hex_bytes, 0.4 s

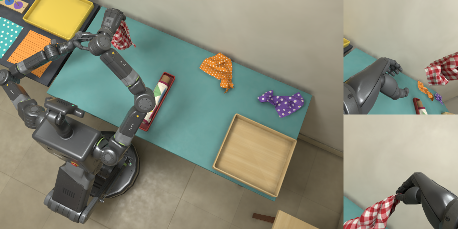R -245 1095 775, 16 80 57, 20 -59 78, 0, tips 15 39 126, 21 51 126, 4 49 126, -13 47 122, -28 49 110. L -428 1381 811, 97 16 -18, -19 2 -98, 54, tips 15 -14 124, 21 -84 125, 4 -82 125, -12 -81 122, -27 -83 109. Base. Camera 1626, 1 96 28, 100 -1 0

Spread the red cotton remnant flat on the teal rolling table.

800800800800800800FFF80080080080080080080080080080080080080080080083D80181A8278A57E478280080C8018008327F57FF827800800813800800800800800800800
